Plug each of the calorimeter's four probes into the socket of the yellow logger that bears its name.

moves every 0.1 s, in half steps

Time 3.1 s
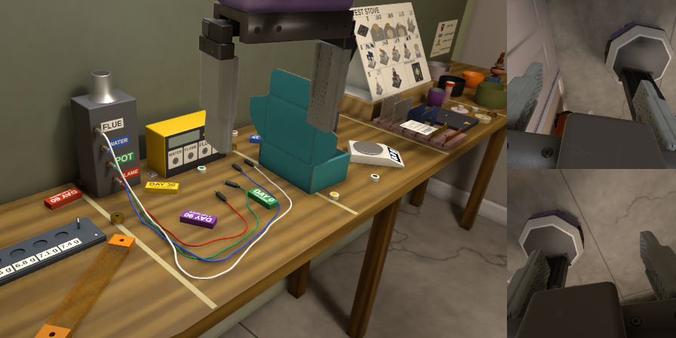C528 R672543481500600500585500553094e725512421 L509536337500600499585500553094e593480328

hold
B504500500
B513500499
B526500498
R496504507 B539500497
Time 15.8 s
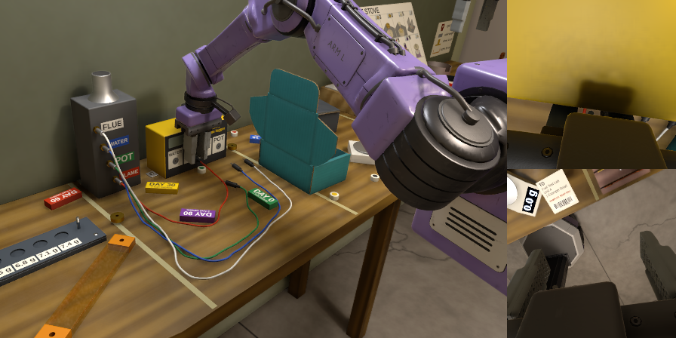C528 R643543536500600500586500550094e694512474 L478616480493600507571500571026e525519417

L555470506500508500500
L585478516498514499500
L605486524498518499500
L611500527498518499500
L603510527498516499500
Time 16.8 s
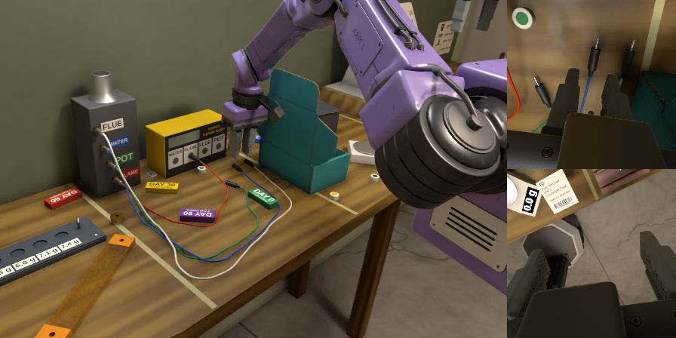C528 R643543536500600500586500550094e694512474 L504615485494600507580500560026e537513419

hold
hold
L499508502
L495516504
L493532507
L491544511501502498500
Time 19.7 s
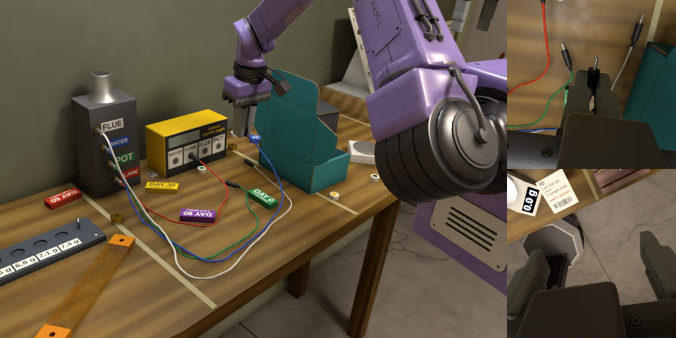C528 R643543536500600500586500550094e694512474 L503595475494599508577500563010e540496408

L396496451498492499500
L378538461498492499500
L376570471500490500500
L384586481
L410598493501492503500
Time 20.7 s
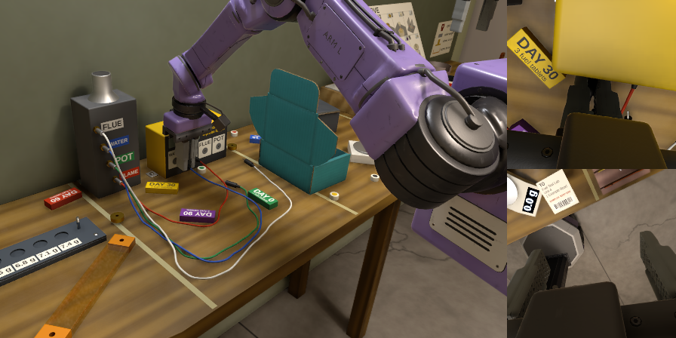C528 R643543536500600500586500550094e694512474 L473616469494600506571500570010e520513412

hold
hold
hold
hold
L498500503
L497500505498498499500
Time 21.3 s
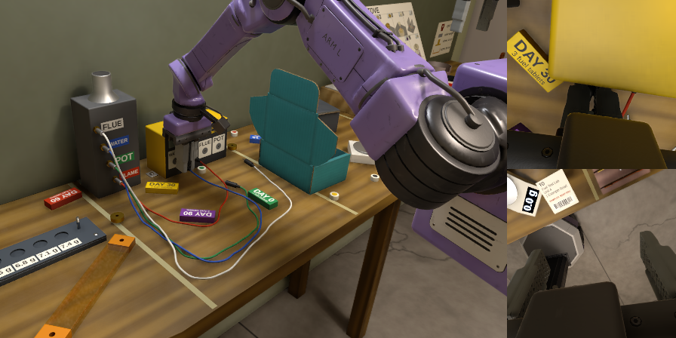C528 R643543536500600500586500550094e694512474 L473617469493600507571500570010e520514412

L492500509
L488500511
L484500514
L484500514
L482502517502500501500
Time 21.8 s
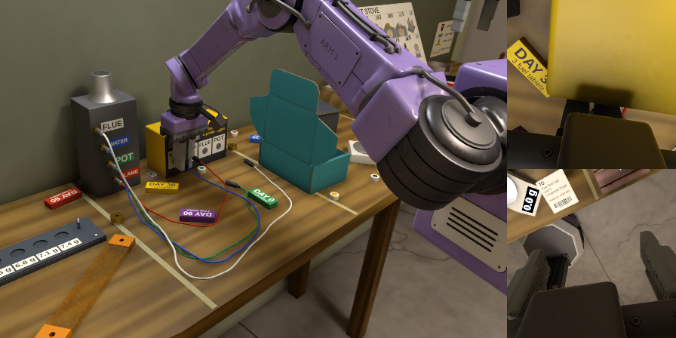C528 R643542536500600500586500550094e694512474 L472617471494600505571500571010e519517413

L481502519503500502500
L480502520
L478502519504500505500
L478502519
hold
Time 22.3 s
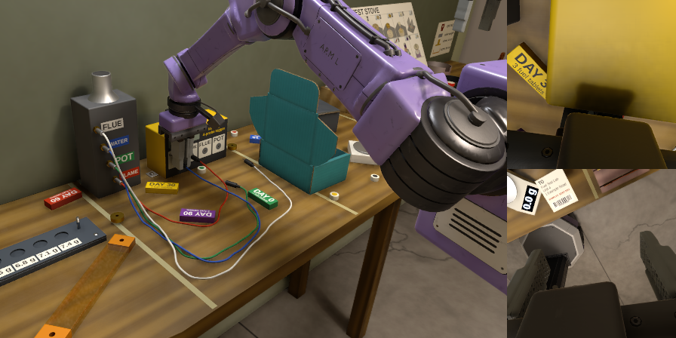C528 R644542535500600500586500550094e694512474 L471617472494600505571500570010e518519413

L487502513
L491502506503498502500
L495502504
L496502502
hold
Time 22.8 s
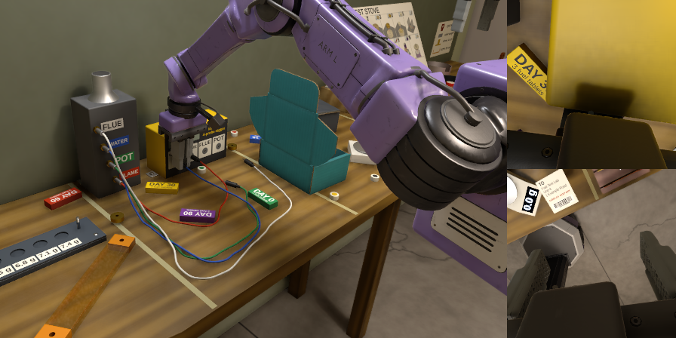C528 R643542536500600500586500550094e694512474 L470617472494600506570500571010e518518413

L498502503
L498502503500500500500
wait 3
L489502510
L483502515502500501500
L478502519504500505500
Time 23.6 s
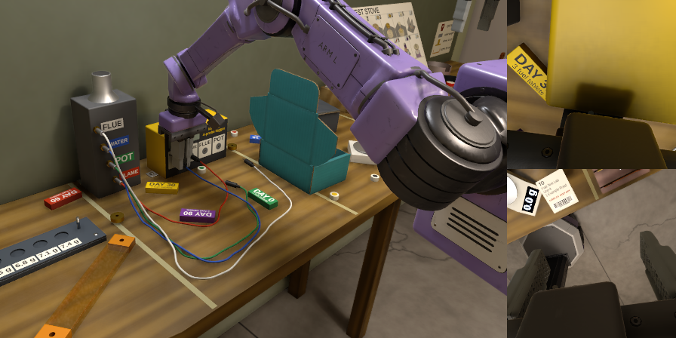C528 R643542535500600500586500550094e694512474 L470617472494600505571500571010e518519413

L475504524507500507500
L475504524509500508500
hold
L478502519504500505500
L478502519502500501500
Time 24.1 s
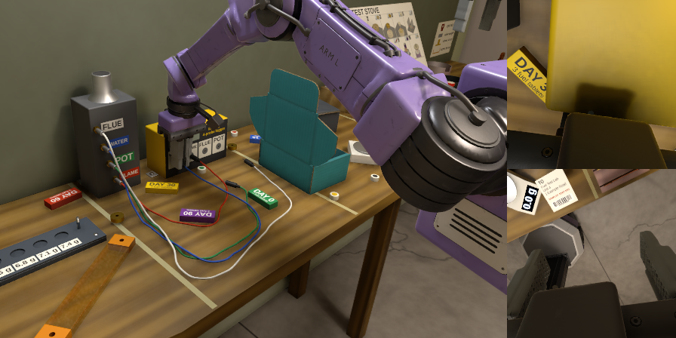C528 R644542535499600500586500550094e694512474 L470617472494600506571500571010e517520413

L478500519498500499500
L478500519498498496500
L478500519500498500500
L478502519505498503500
L484502514
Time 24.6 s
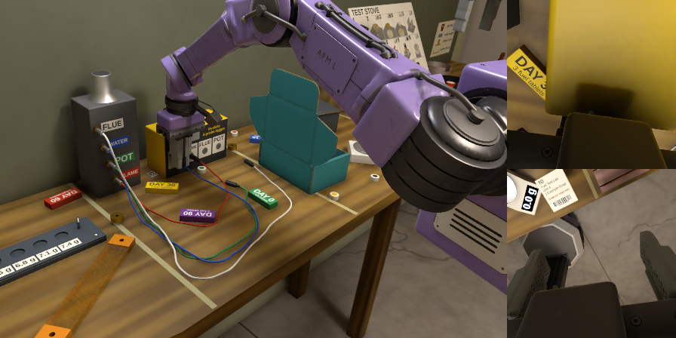C528 R644542535499600500586500550094e694512474 L470617472496600503571500571010e516522414

L490502508507500507500
L495502504
L499502502
L500502500
L503502499
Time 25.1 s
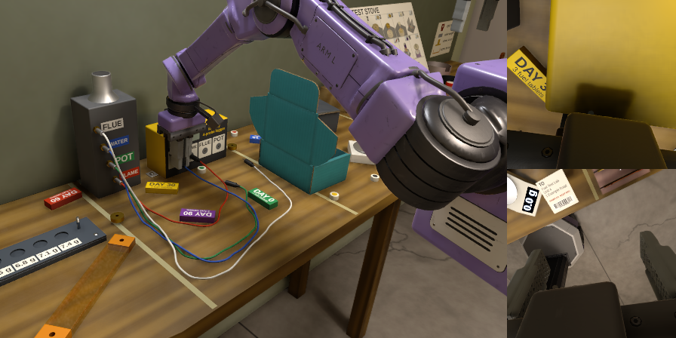C528 R643543536500600500586500550094e694512474 L470617472494600506571500571010e518519413

hold
hold
hold
hold
L503500499500500500516
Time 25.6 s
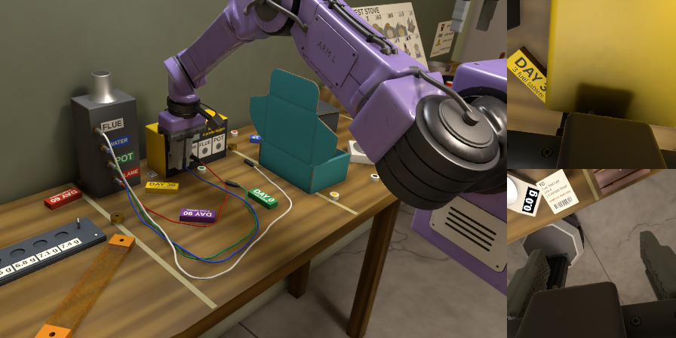C528 R643543536500600500586500550094e694512474 L470617472493600506571500571010e518518413

hold
L501500498
hold
L501496498
L502488497
L516478501500500500540
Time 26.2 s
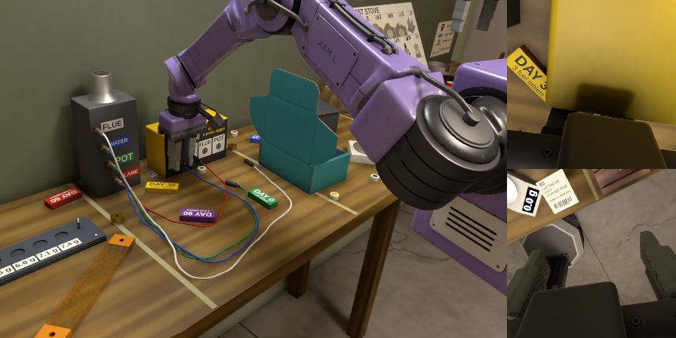C528 R643543536500600500586500550094e694512474 L470617472493600506571500571026e518517413

L538470507500504500540
L564472522500508500540
L590482538500510500540
L606492550500512500540
L615498558500514500512
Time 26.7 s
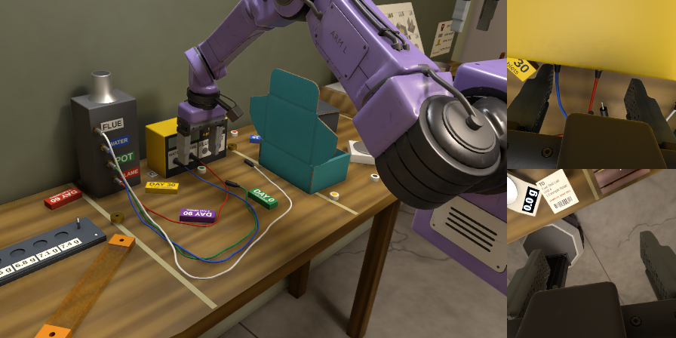C528 R643543536500600500586500550094e694512474 L482612476493600507574500568075e525512414

L610502558501514498500
L602508552501514498500
L583512541499510497500
L560516529500508500500
L538514519
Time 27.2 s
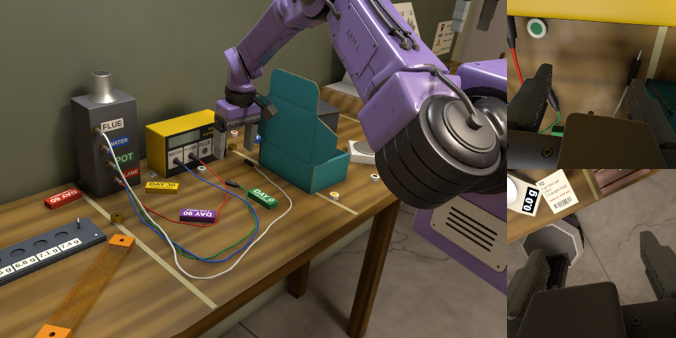C528 R643543536500600500586500550094e694512474 L501614486495600507579500561077e534513418

L518510509500502500500
L508504503
hold
hold
hold
L501508506501500498500
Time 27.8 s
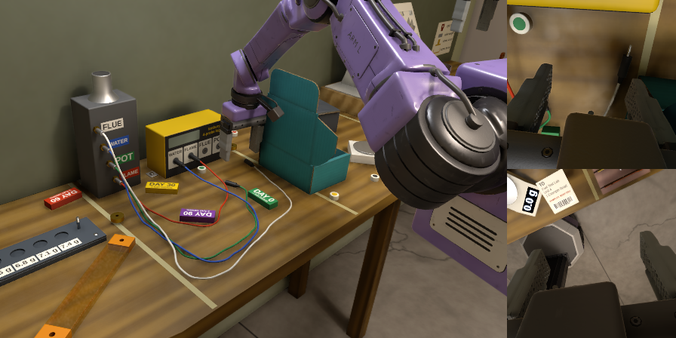C528 R643543536500600500586500550094e694512474 L503615487495600507580500561077e535514419

L501516510
L503532514503502495500
L503540514503502495500
L502542511
L503536507
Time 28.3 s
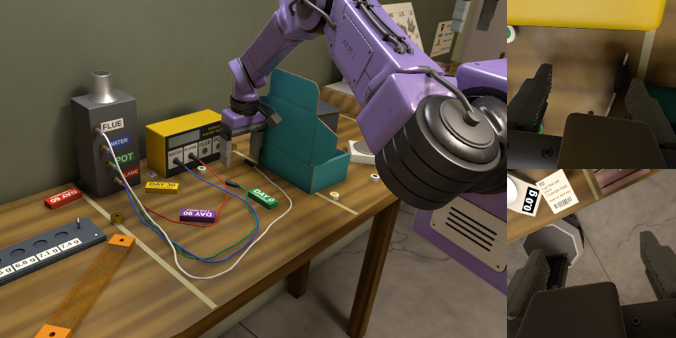C528 R643543536500600500586500550094e694512474 L503620489497600508580497560077e533518421

L502528504
L502522501503500499484
L498516499500500500500
L493514496498500503466
L492514495
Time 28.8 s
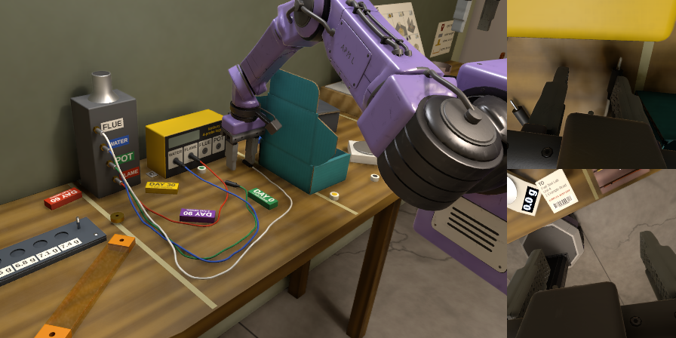C528 R643542535500600500586500550094e694512474 L504623490498599510580496560031e532521421

L492518495494500506470
hold
hold
hold
hold
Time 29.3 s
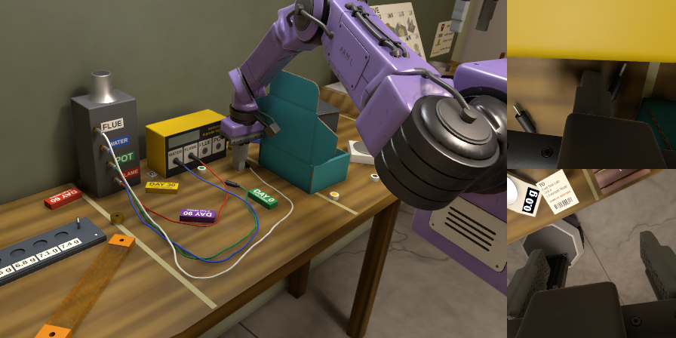C528 R643543536500600500586500550094e694512474 L503625489495600507580500560000e533522422

hold
hold
hold
L500492500
L501484498500502500500
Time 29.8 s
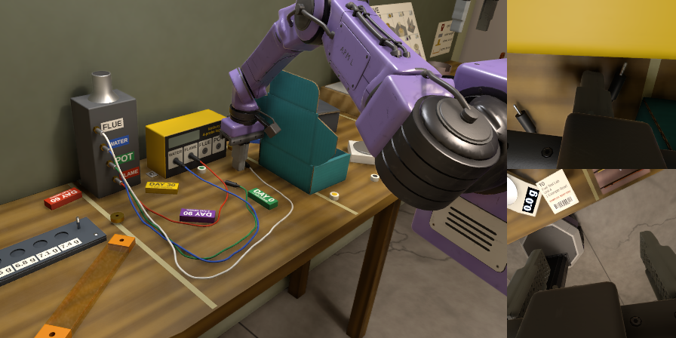C528 R643543536500600500586500550094e694512474 L503625489495600507580500560000e534522422

L501472498e509484496
L498468499500504500540
L497470501500504500540
L500476500500504500540
L500486500500504500534
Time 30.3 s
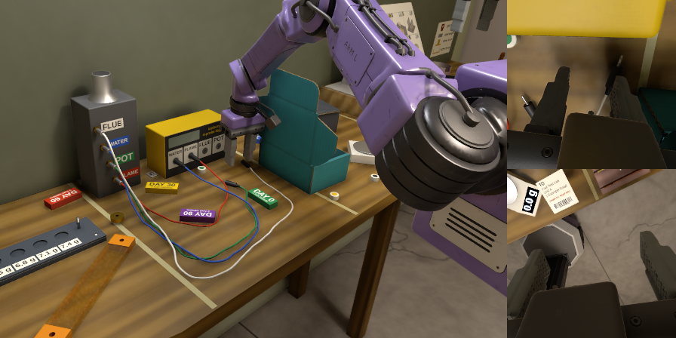C528 R643543536500600500586500550094e694512474 L503620489495600507581500558043e535519421

L500496500
L500508500
L500516500
L500522500
L500526500
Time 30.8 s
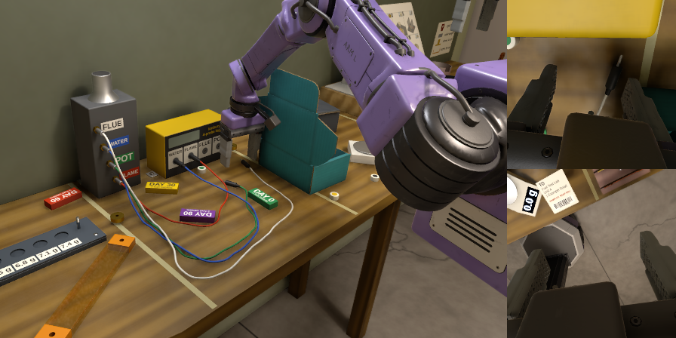C528 R643543536500600500586500550094e694512474 L503621489495600507582500557068e534520421

L500524500
L500522500
L500518500
hold
L500506500
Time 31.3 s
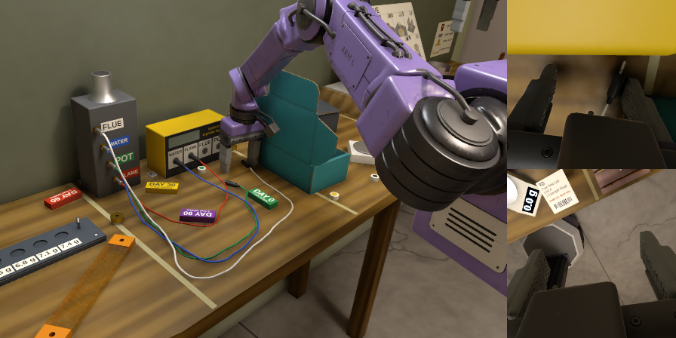C528 R643543536500600500586500550094e694512474 L503625489495600507582500557068e534522422

hold
hold
L500502500500502500460
L500502500500502500460
L500502500500500500460
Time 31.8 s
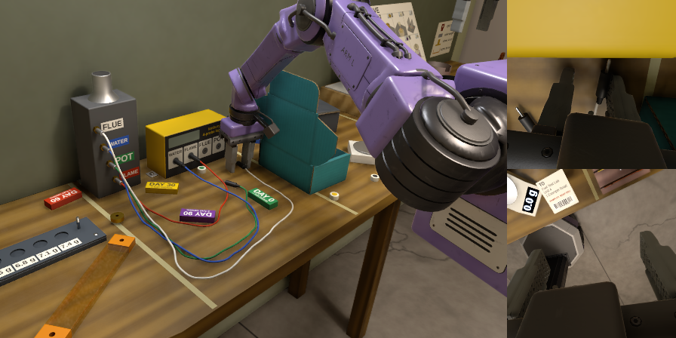C528 R643543536500600500586500550094e694512474 L503625489495600507582500557028e534522422

L500502500500500500472
hold
hold
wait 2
L500492500
L497482498500498500500
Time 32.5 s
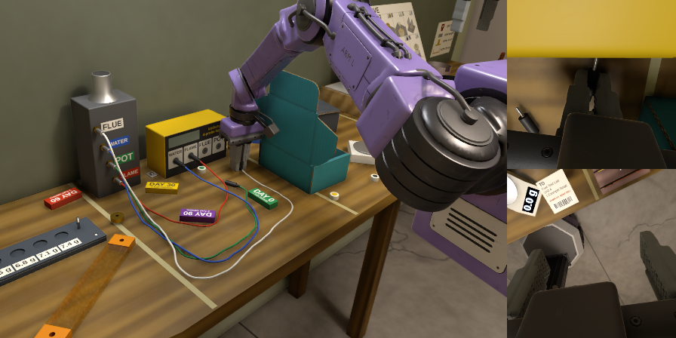C528 R643543536500600500586500550094e694512474 L503625489495600507582500557010e534522422

L480466490500490500500
L461456483502482501500
L439458473502476501500
L429468470502472501500
L434480477500478500500
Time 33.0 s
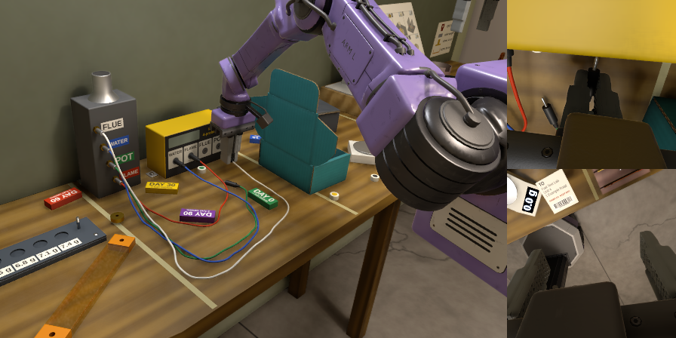C528 R643543536500600500586500550094e694512474 L495619486494600507576500565010e532518420

L451490488500484500500
L469494497
hold
hold
hold
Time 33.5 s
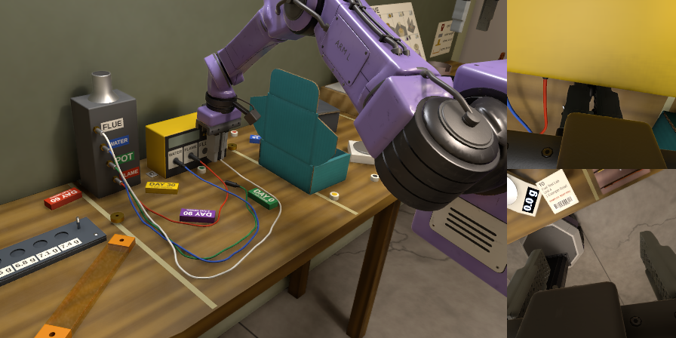C528 R643543536500600500586500550094e694512474 L489617484493600507571500570010e529518419

hold
L497500501502498501500
L495498504501496503500
L490498508
L487498513
L484498514
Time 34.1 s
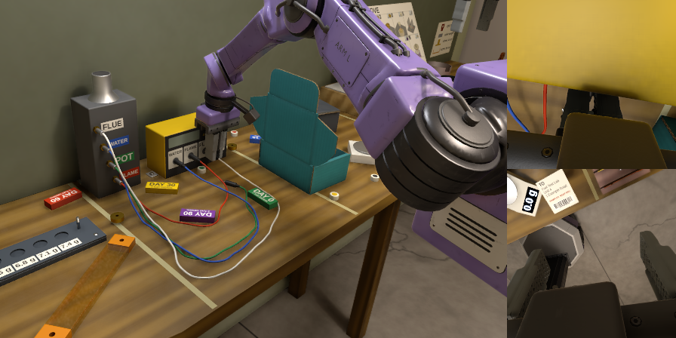C528 R643543536500600500586500550094e694512474 L487617486492599507570501572010e529519419

L483498515
L483500515
L480500516502500501500
L479500518503500502500
L477500521505500503500
